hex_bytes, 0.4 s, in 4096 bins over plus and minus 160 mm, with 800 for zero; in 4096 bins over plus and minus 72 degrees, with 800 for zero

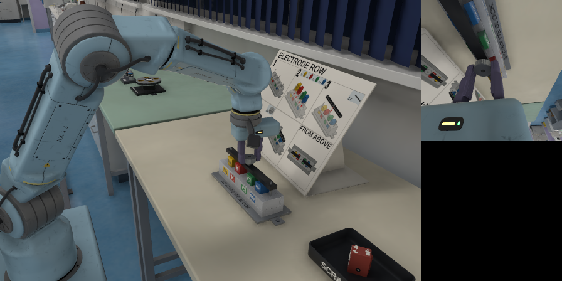R 75 385 725, 0 100 1, -95 0 -30, 28. Base. Camera 484, 0 43 90, 100 1 0

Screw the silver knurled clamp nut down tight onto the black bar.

7827D48027F9805D03FFF800800800
